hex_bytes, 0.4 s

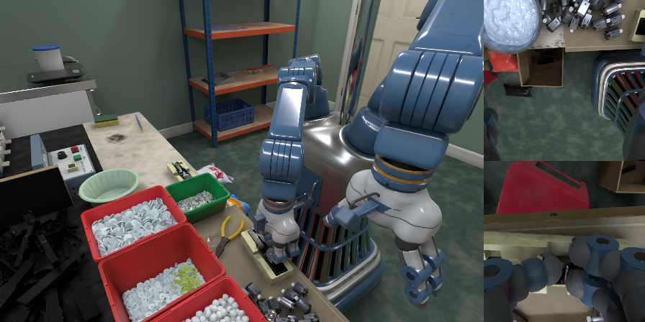R 67 472 418, 0 100 0, 45 0 -89, 3, tips 0 -13 107, 16 12 110, -15 12 110. L 179 301 264, 0 100 0, -55 0 83, 115, tips 0 72 116, 15 -71 117, -15 -71 117. Camera 510, 0 52 85, 100 1 0

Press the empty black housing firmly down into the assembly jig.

7FF7F8800800800800F458007F3810800800800800800800800800800800800800000800800800800800800800800800
